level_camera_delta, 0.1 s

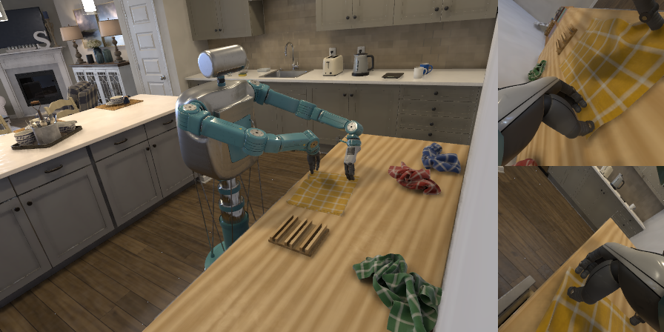R 247 730 1428, -2 100 -3, 46 4 89, 30, tips 15 24 124, 21 70 125, 4 69 125. L 411 735 1336, 15 99 -4, 46 -3 89, 30, tips 15 -24 124, 21 -69 125, 4 -69 125. Base. Camera 1616, -5 43 90, 99 11 0

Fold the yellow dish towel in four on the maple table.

R500502500500500500501t500500500i500500500m500500500 L500501500500500500501t500500500i500500500m500500500
